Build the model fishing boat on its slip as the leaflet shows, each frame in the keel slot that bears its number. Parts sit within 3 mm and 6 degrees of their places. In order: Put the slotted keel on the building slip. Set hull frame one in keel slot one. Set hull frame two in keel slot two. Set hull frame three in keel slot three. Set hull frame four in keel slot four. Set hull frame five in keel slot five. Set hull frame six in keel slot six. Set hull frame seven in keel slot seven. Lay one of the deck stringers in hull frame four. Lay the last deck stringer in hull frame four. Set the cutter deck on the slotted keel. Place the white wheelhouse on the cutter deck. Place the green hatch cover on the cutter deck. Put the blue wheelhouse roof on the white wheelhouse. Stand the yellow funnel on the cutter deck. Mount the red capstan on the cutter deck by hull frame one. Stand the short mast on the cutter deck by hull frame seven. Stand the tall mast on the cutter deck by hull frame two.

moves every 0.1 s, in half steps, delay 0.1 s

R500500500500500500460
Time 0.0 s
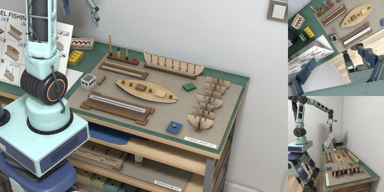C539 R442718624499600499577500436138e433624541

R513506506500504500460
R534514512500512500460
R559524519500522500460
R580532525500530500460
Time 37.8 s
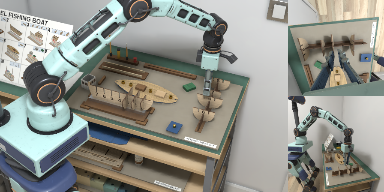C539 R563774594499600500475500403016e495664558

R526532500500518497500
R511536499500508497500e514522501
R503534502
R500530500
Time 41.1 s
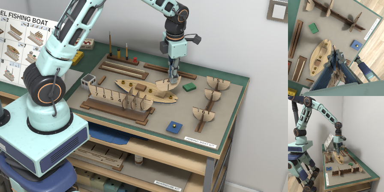C539 R527761596500600500536500407003e472639550

R423488503499464502500
R425490504499466502500
R423492503500464503500
R423490503500464503500
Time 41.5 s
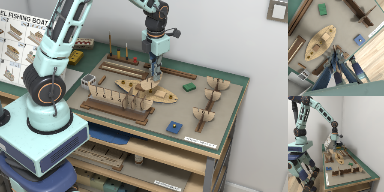C539 R510759596500600500560500420003e462633547

R423490503499464502500
R423490503499464502500
R423494503500466500500
R425502504500466500500
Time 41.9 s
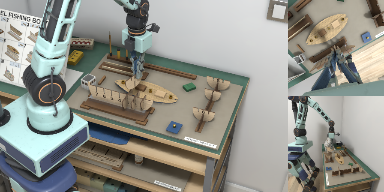C539 R493757597500600500579500439003e453628543

R436516503499468502500
R460532502499474502500
R482532501500482503500
R493516502
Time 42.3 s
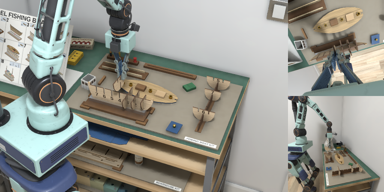C539 R480761597500600500592500460003e450628544

hold
hold
hold
R501504498e510502497
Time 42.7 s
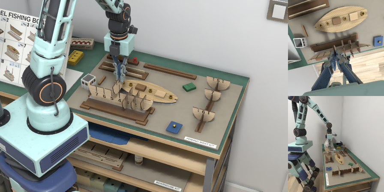C539 R479762597499600500593501462003e451628544

R501510498
R503520500
R502530501
R500540500
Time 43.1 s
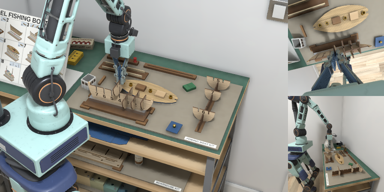C539 R479766597499600500592501462003e454629546

R500546500
R500546500
R499542502
R500532500
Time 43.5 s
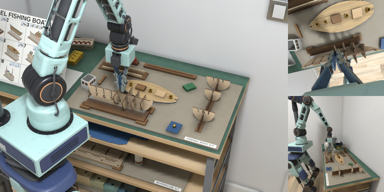C539 R479776597499600500592501462003e460633551

R500520500
R500510500
hold
hold
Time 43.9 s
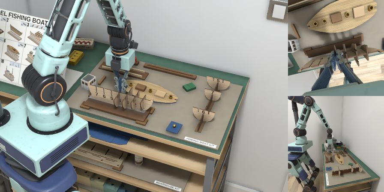C539 R479778597499600500592500462003e461634553

R500504500500500500510
hold
hold
hold
R500486500
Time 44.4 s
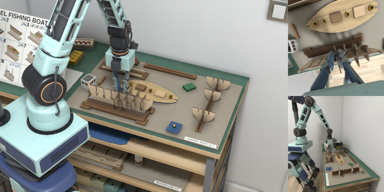C539 R479779597499600500592500462016e462634553

R500462500
R514448501501510498500
R541450510504524498500
R565466518504532498500
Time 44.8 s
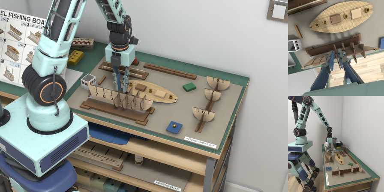C539 R480772597500600500591500459016e458631549

R579486520505536497500
R583500521505536497500
R585504522505536497500
R585506522505536494500
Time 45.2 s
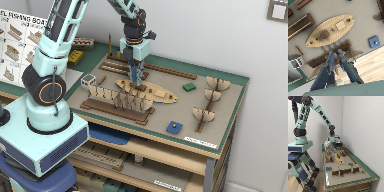C539 R498768602503600504576500435016e463634550

R583506521505536494500
R585504522505536494500
R585504522505536494500
R583506521503536492500
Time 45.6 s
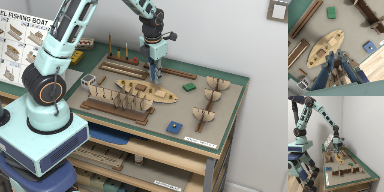C539 R517769607508600505555500417016e470640555

R583506521503534492500
R585506522503534492500
R583506521503536492500
R585504522502536491500
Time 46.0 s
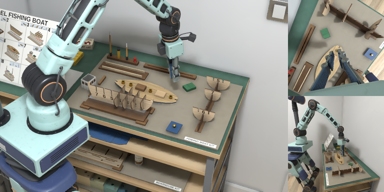C539 R536770612513599504531500405016e476647562

R585504522502536491500
R585506522502536491500
R583506521502536491500e531554532
R583506521502536491500
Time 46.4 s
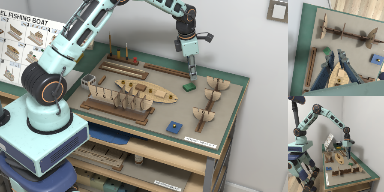C539 R552771616518598501508500400016e481655568

R586506520499536492500
R583506521499534492500
R585508522499536492500
R572514516501532493500
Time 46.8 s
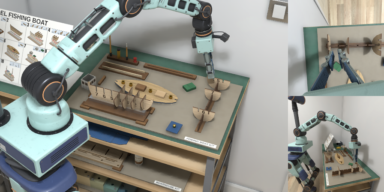C539 R570773620523597495480499402016e488671576

R551524513499524494500
R529532508499514494500
R512538504501506496500
R503538502
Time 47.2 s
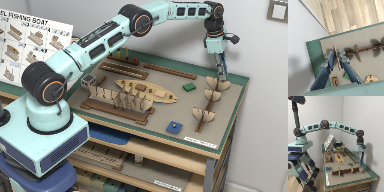C539 R582779623525596489462499407016e495692580

R502534501
R502522501
R500510500
R500502500
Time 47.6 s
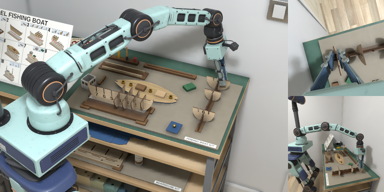C539 R582785623525596490462500408016e495695581

hold
hold
R500500500500500500484
hold
